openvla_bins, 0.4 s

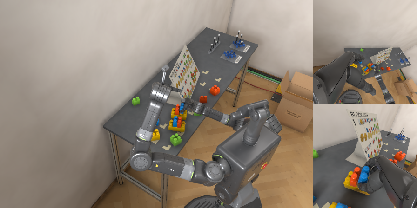R 180 26 1977, -47 45 76, 21 -77 60, 50, tips 14 15 124, 21 80 125, 4 81 125, -13 74 121, -28 76 109. L 63 -73 1324, 63 3 78, 76 21 -62, 96, tips 15 12 123, 21 -106 124, 4 -106 125, -13 -107 122, -28 -104 102. Base. Camera 1540, 0 -69 -72

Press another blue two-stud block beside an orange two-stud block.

127 132 133 128 131 128 94 128 128 128 128 128 128 128 128 128 128 128 128 128 128 128 128 128 128 128 128 128 255 128 128 128 128 128 128 128 128 128 128 128 128 128 128 128 128 128 128
